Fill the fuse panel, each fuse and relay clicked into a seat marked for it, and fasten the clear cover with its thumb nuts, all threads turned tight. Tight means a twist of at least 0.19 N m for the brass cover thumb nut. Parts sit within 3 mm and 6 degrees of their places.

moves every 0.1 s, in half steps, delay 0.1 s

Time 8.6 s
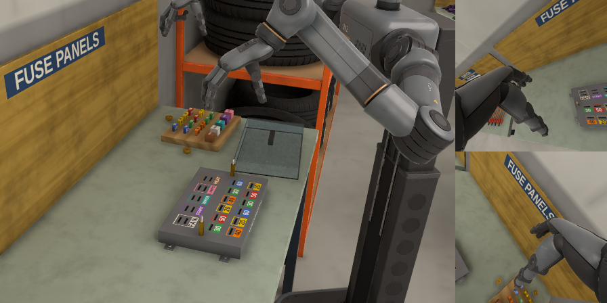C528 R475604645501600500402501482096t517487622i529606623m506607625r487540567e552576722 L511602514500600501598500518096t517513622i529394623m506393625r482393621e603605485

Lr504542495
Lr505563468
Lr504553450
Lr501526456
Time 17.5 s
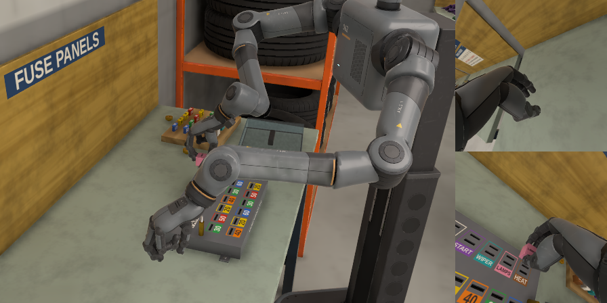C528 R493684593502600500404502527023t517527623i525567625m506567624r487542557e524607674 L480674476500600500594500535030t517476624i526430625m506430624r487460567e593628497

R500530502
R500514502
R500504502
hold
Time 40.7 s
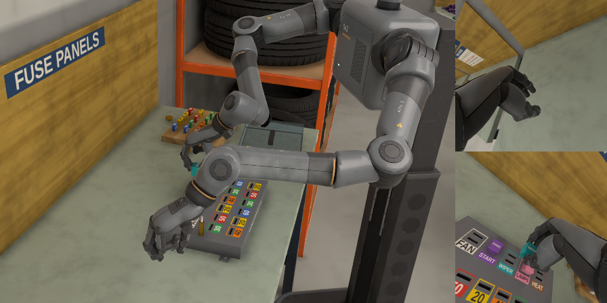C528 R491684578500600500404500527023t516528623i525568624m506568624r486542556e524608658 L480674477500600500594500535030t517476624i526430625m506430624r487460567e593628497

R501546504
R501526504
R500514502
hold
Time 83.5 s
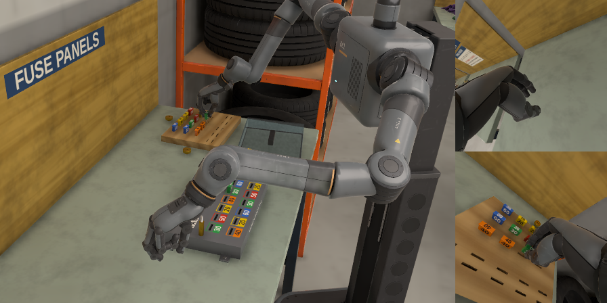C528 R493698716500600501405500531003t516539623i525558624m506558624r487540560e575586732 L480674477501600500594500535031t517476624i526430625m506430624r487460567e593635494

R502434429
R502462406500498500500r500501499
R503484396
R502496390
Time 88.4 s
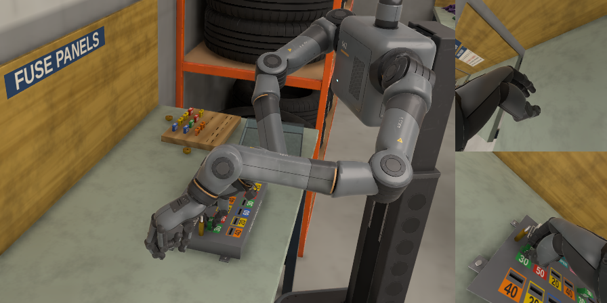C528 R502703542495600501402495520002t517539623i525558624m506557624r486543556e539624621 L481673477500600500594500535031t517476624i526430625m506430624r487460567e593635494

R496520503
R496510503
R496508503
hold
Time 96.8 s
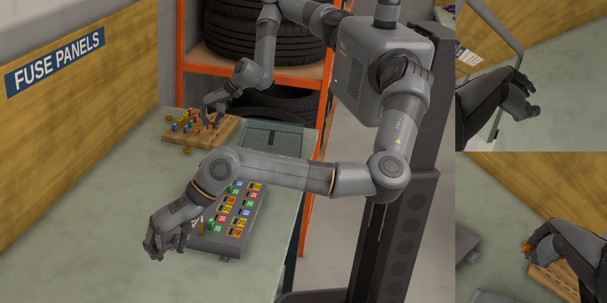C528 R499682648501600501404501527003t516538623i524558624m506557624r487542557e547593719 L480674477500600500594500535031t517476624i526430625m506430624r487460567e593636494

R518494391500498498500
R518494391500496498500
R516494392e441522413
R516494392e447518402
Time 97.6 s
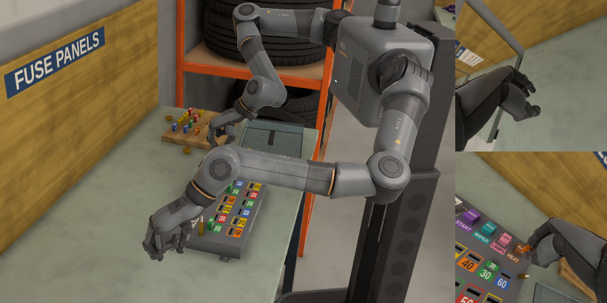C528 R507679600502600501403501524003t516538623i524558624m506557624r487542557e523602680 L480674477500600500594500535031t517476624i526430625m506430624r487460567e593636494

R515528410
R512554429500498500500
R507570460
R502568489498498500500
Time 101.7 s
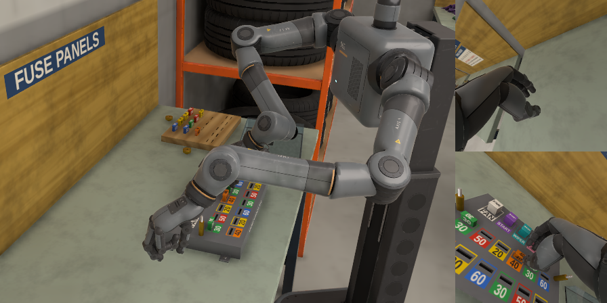C528 R511691579495600501402495520023t517526623i525566624m506566624r487542561e522613657 L480674477500600500594500535031t517476624i526430625m506430624r487460567e592635494

R481460589t500501500r500499504e499460591
R477486603500504498500r500499503e509472600
R476502610i500500501r500499502e519480602
R478508607500502498500e527480601
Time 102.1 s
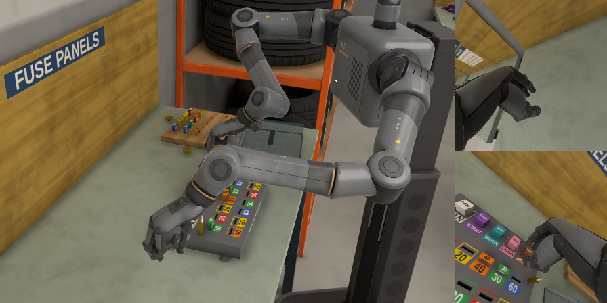C528 R506683599496600500403496522023t517526623i525566624m506566624r487540566e522604675 L480674477500600500594500535031t517476624i526430625m506430624r487460567e592636494

R478506609500504498500e533476596
R478506607e542476592
R475504606502502500500e547476587
R476506608502504498500e555478582
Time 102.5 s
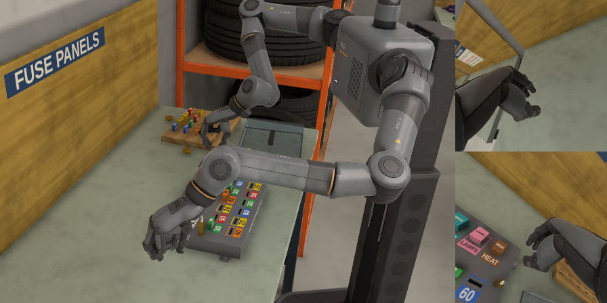C528 R501685623497600500403497524023t517527623i525566625m506566624r487540567e529599697 L480674477500600500594500535031t517476624i526430625m506430624r487460567e592635494

R478506609500504498500e562476579
R478506607e564474568
R476506608500504500500
R476506608
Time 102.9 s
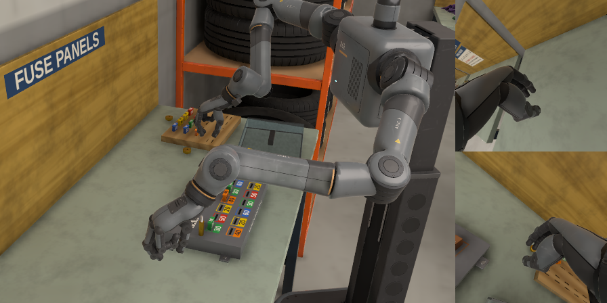C528 R495686646498600500403498526023t517527623i525566625m506566624r487540567e542594714 L480674477500600500594500535031t517476624i526430625m506430624r487460567e592635494

R476504608500504498500
R478506607
R478506607
R477512605500504500500
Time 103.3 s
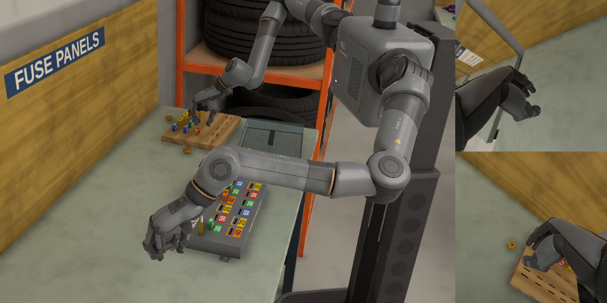C528 R490687670499600500404499528023t517527623i525566625m506566624r487540567e557590725 L480674477500600500594500535031t517476624i526430625m506430624r487460567e593636494

R478520597500504498500e528488511
R484534574500504498500
R488544549
R494542525
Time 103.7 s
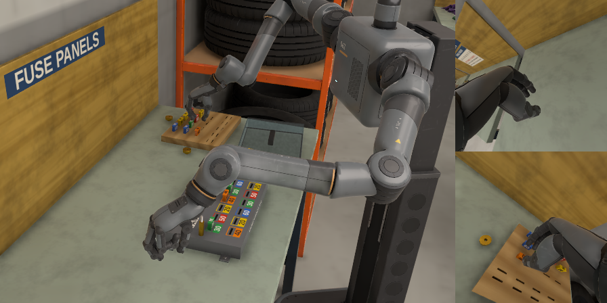C528 R485693689500600500405500531023t517527623i525566625m506566624r487540567e563588728 L480674477500600500594500535031t517476624i526430625m506430624r487460567e592636494

R497526509
R500512500
R500502500500502500500
hold
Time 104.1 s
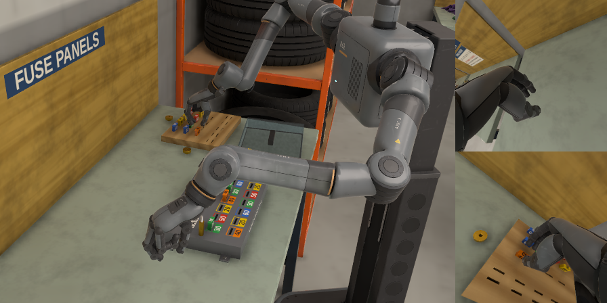C528 R485698691500600500405500531023t517527623i525566625m506566624r487540567e561591728 L480674477500600500594500535031t517476624i526430625m506430624r487460567e593636494

hold
hold
R500510500
R502520500502500500500
R502528500
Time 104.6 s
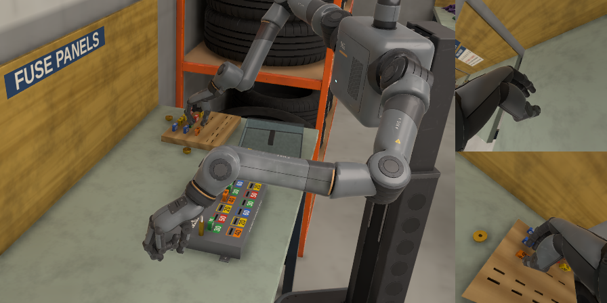C528 R485699691500600500405500531023t517527623i525566625m506566624r487540567e561591727 L480674477500600500594500535031t517476624i526430625m506430624r487460567e593636494

R500528500t500502501i500496500m500498501
R500524500t500504501i499494500m500496501
R500516500502502500500t500504500i499493499m500496500
Rt500506500i499493500m500494500
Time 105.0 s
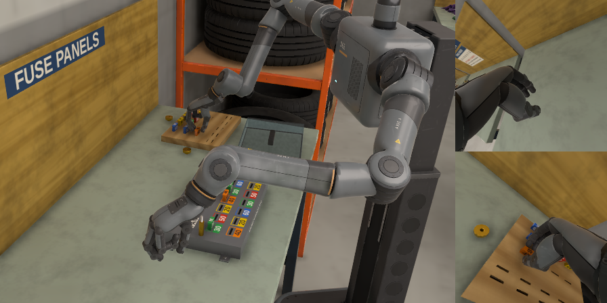C528 R485705691500600501405500531019t517528624i525563625m506565625r487540567e558594726 L480674477500600500594500535031t517476624i526430625m506430624r487460567e593636494

Rt500506500i499494500m500494500
Rt500505500i500495500m500495500
Rt500506500i500495500m500494500
Rt500503499i500497499m500499499
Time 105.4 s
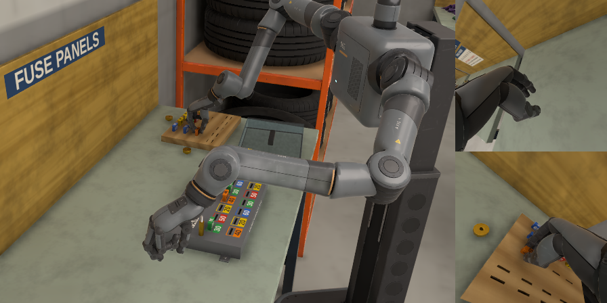C528 R485706691500600501405500532008t517533624i524557625m506558625r487540567e557595726 L480674477500600500594500535031t517476624i526430625m506430624r487460567e593636494

Rt502518494i499490496m500492496r500500499
Rt504533484i499482491m500486491r500500497
Rt506542476i498477488m500481488
R500500500m500481489r500500497
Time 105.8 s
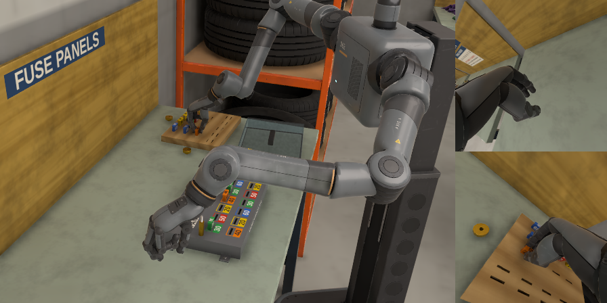C528 R485706691500600501405500532004t516536624i524556625m506557624r487540565e557595726 L480674477500600500594500535031t517476624i526430625m506430624r487460567e593636494

Ri498476488m500480489r500500497
R500498500t507539478r500500497
R500486500r500500497
R502468500
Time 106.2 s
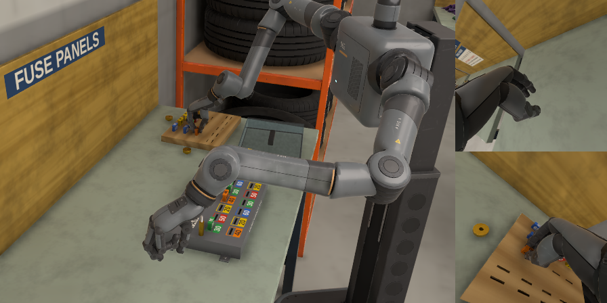C528 R485706691501600501405500532003t516537623i524556625m506557624r487540562e557595726 L480674477500600500594500535031t517476624i526430625m506430624r487460567e593636494

R502440498r500501497
R502418489
R506418464
R512432437500498500500r500501499e506476499
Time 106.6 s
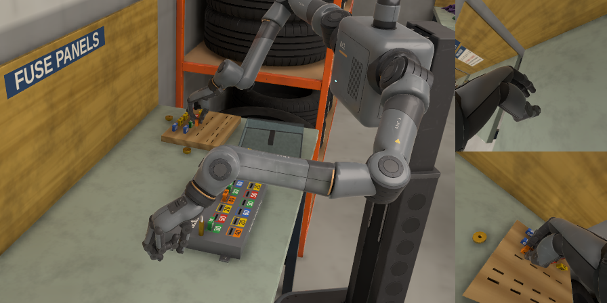C528 R485694690500600501405500532003t516537623i524556625m506557624r487541558e563589728 L480674477500600500594500535031t517476624i526430625m506430624r487460567e592636494

R516460414e478490488
R518484402e456504479
R517494396t508539478r500501499e442512471
R517496396
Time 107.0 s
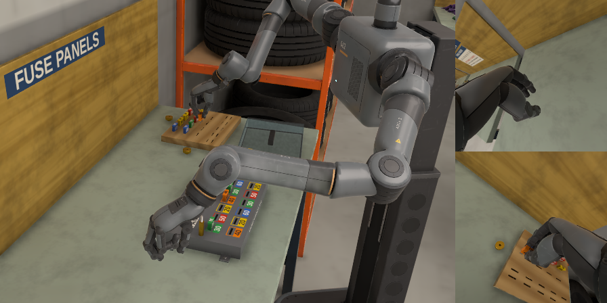C528 R489684673500600501405500531003t516537623i524556625m506557624r487542557e559587726 L480674477500600500594500535031t517476624i526430625m506430624r487460567e592636494

R519496395500498500500
R521496395
R521494395e434518444
R519496395e432512434
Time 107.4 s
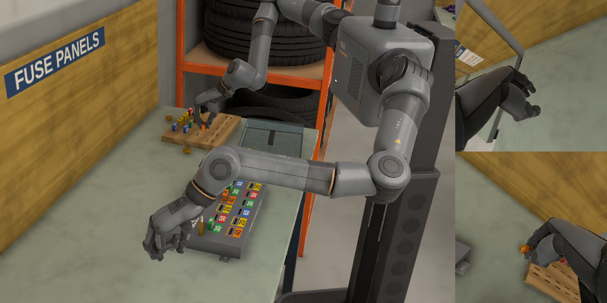C528 R493683650500600501405500531003t516537623i524556625m506557624r486543557e545591717 L480674477500600500594500535031t517476624i526430625m506430624r487460567e593635494

R519496395e435514428
R519496395e441516425 L500500500
R519496395498498500500e448518422
R519494395e455520416
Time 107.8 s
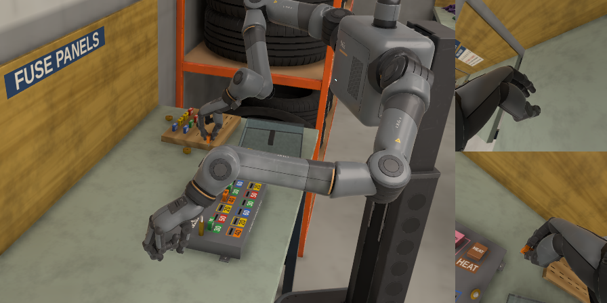C528 R498682627500600501405500531003t516537623i524556625m506557624r486543557e531595701 L480674477500600500594500535031t517476624i526430625m506430624r487460567e593635495

R519494397e461518411
R519496397e466522408
R519494395500500502500e473520401
R519496397e484520403
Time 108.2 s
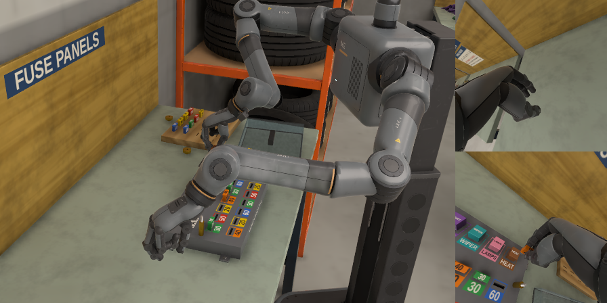C528 R502681604500600501405500530003t516537623i524556625m506557624r486543557e523599681 L480674477500600500594500535031t517476624i526430625m506430624r487460567e592635494

R519492395e489516402 Le500498502
R519496397498498500500e498518403
R521496397e505516408
R519492397e512512405
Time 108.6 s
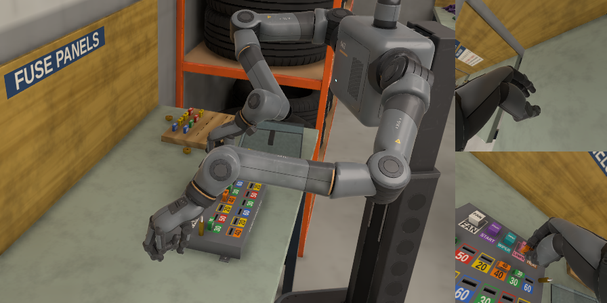C528 R507680581499600501404499530003t516537623i524556625m506557624r486543557e521603659 L480675477501600500594499535031t517476624i526430625m506430624r487460567e593636495

R519496397e520514403
R519496397e528514402
R519498397498498502500e536514403
R517504400e543514409
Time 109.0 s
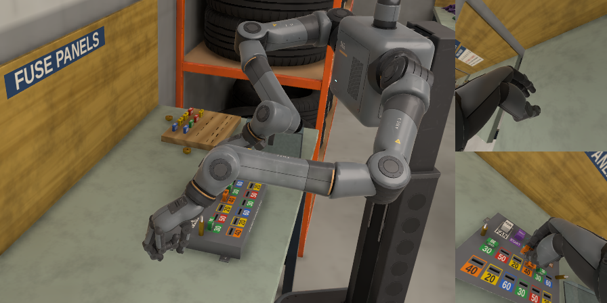C528 R511679558499600501404499529003t516537623i524556625m506557624r486543557e526606637 L480674477500600500594500535031t517476624i526430625m506430624r487460567e592636495

R515532418
R510560441
R505570469
R501564492
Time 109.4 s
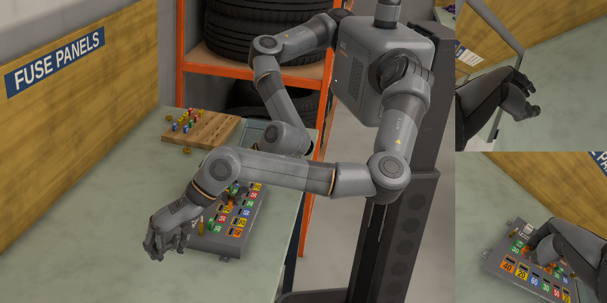C528 R515686539499600501404499529003t516537623i524556625m506557624r486543557e536612620 L480674477500600500594500535031t517476624i526430625m506430624r487460567e592636495

R498548502
R498530502500498502500
hold
R500504502500500500500
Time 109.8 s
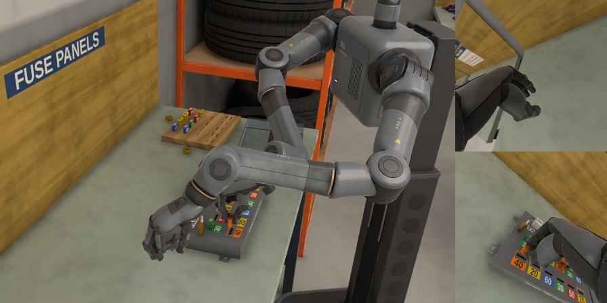C528 R515696538498600501404498528003t516537623i524556625m506557624r486543557e540618617 L480674477500600500594500535031t517476624i526430625m506430624r487460567e592636495

hold
hold
hold
hold
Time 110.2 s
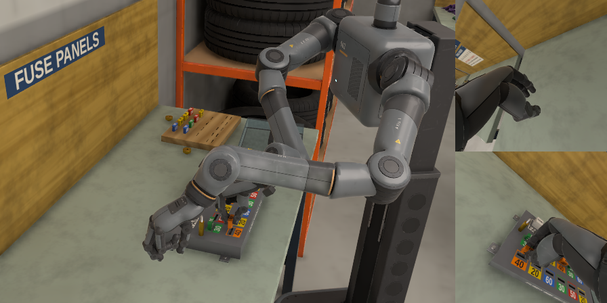C528 R515697538498600501404498528003t516537623i524556625m506557624r486543557e540618617 L480674477500600500594500535031t517476624i526430625m506430624r487460567e592636495

Re501512504
Re503526508
R500502502501500504500t508539478i498475487
R504508501504498510500
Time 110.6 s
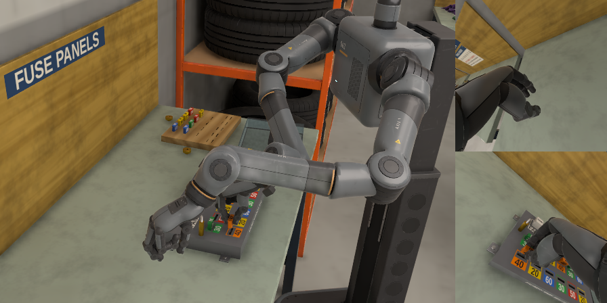C528 R515697538498600501404498528003t516537623i524556625m506557624r486543557e541621618 L480674477500600500594500535031t517476624i526430625m506430624r487460567e592636495

R504516501504496510500
R504522499503498506500
R502524500
R500526500500500500500
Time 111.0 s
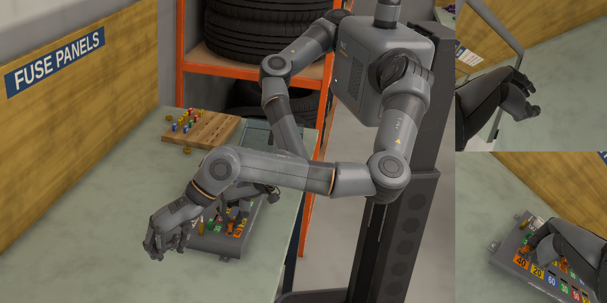C528 R516700538492600503404492526003t517537623i524556625m506556624r486543557e543623616 L480674477500600500594500535031t517476624i526430625m506430624r487460567e592636495

R500528500
R500530502e513526502
R500528500t507539478i498476489e511526502
R500528500
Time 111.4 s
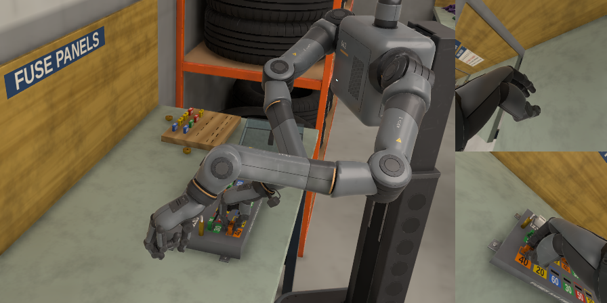C528 R516702538491600503404491526002t517537623i524556625m506557624r486543557e545626616 L481674477500600500594500535031t517476624i526430625m506430624r487460567e592635495

R500522500
R500512500
R500506500
R500506500
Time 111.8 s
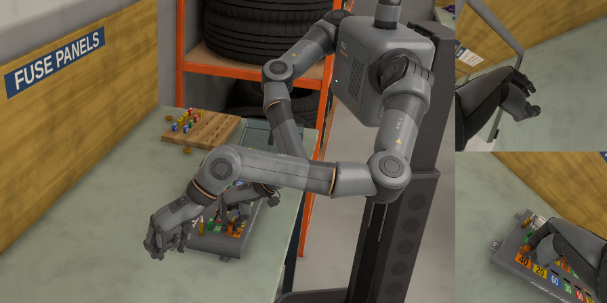C528 R516702538492600503404491526003t516537623i524556625m506557624r486543557e544627616 L480674477500600500594500535031t517476624i526430625m506430624r487460567e592636495

hold
hold
hold
R500504500t503523490i499486494m500488494
Rt500502500i500499500m500499500
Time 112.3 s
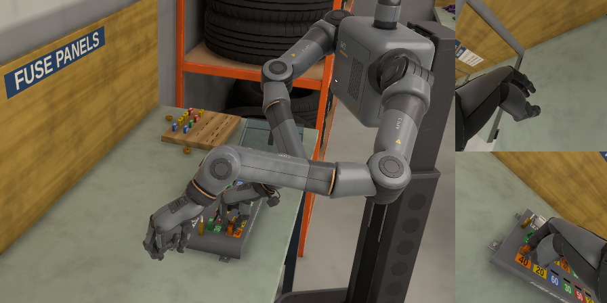C528 R516702538492600503404492526003t516537623i524556625m506557625r486543557e544627617 L480674477500600500594500535031t517476624i526430625m506430624r487460567e592636495

R500502500t500499500i500501500m500501500
Rt500499500i500502500m500502500
R500500500t500499499i500502499m500502499
R500496502t500498500i500502500m500502500
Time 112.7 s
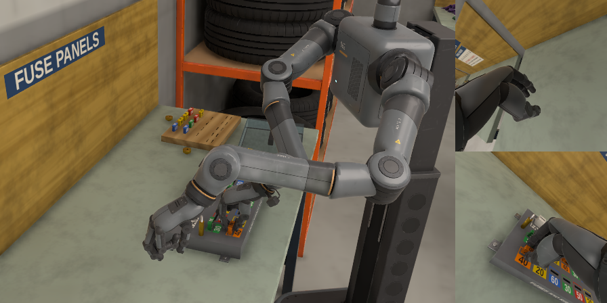C528 R516702538492600503404492526007t516535624i524558626m506559625r486543557e544627617 L480674477500600500594500535031t517476624i526430625m506430624r487460567e592636495

R500478502t501493500i501509500m500508500r500499503
R500458502t501492500i501509499m500508500r500499505
R498430511i501506499m500505500r500499505e468464518
R496414527t500497500r500499506e452438530
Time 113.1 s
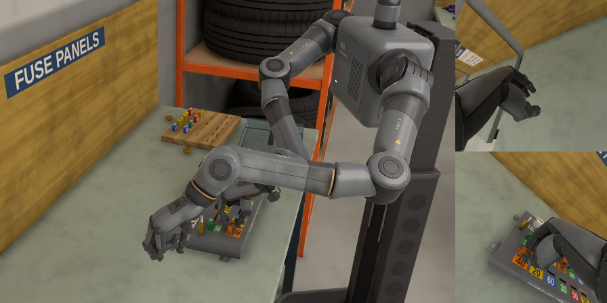C528 R516699538493600503404492526016t516531623i525564626m506564625r487542558e542625618 L480674477500600500594500535031t517476624i526430625m506430624r487460567e592636495

R491428556r500499505e443440556
R488456587r500499504e443464581
R487482604500502498500i500499500e449482596
R486498608r500500501e460492598
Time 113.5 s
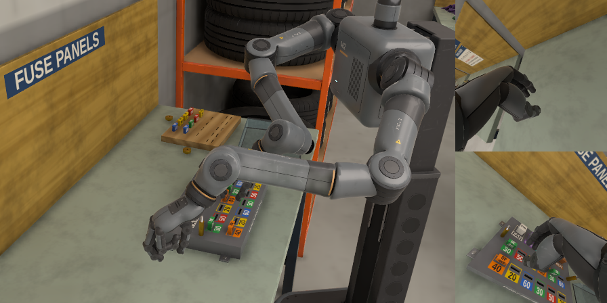C528 R514683550492600503404492526024t517526623i525567625m506567625r487540565e530614630 L480674476500600500594500535031t517476624i526430625m506430624r487460567e592636495

R484504610t500501500e468492601
R486504608502502498500e477488601
R486506610e485486602
R486506610e493486603
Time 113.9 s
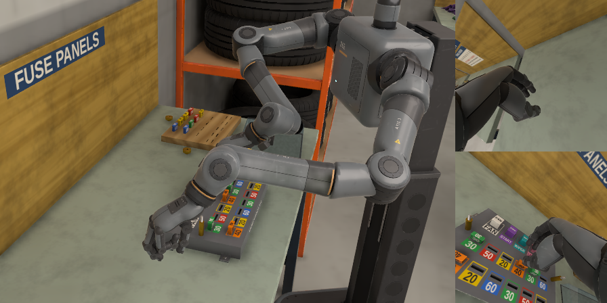C528 R510682573493600502404493527023t517527623i525566625m506567625r487540566e523612652 L480674477500600500594500535031t517476624i526430625m506430624r487460567e592636495

R486504608500500498500e501482601
R488506608499500496500e509478602
R486504608e518480606
R486502606e530492602
